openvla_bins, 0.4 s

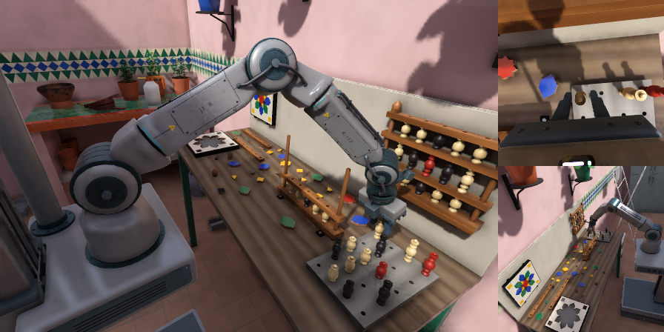R 381 170 732, 30 75 59, 46 43 -78, 36. Base. Camera 564, 1 -88 -48

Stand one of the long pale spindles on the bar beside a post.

128 136 133 128 128 128 84 128 128 128
